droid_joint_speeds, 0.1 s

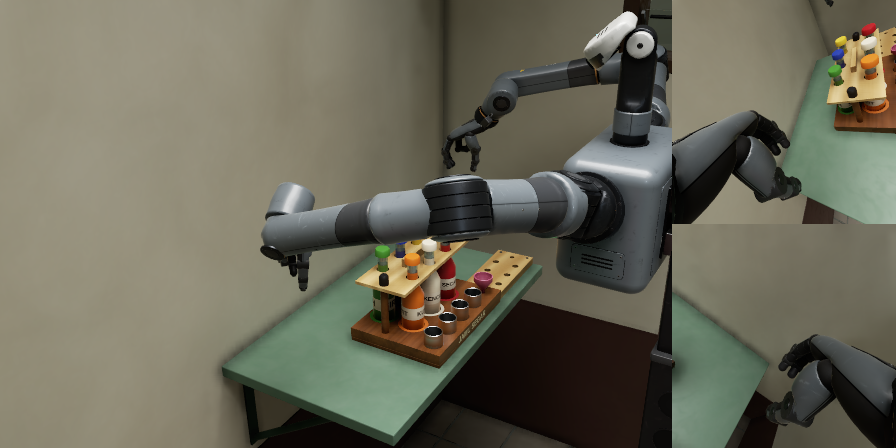R joints 97 100 -103 102 -88 43 -158, 569 -345 265, 0 -1 -100, 100 3 0, 50, tips 16 13 124, 27 80 125, 6 80 125, -13 40 66. L joints 104 101 -123 91 -36 47 118, 550 379 267, 0 0 -100, -72 69 0, 45, tips 17 -16 124, 26 -78 125, 6 -77 124, -13 -40 66. Torso joints 707. Base. Camera -300 1356 960, 56 -72 -41, -81 -59 -5

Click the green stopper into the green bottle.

done
